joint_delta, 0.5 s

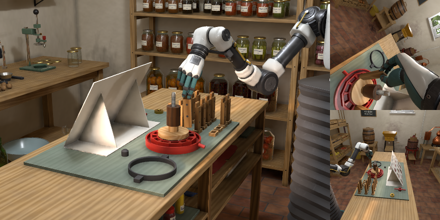R joints 44 4 92 18 -96 -42, 619 -223 225, 22 -20 -95, 73 68 3, 5, tips 15 36 124, 24 56 126, 6 57 125, -10 43 56, -22 42 51. Torso joints 415. Base. Camera 1571 1017 639, -54 -79 -29, -82 57 0

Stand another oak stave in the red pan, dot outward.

R607460213256707719495t502509497i499495499m500496498r500500500l501500501 B500500500
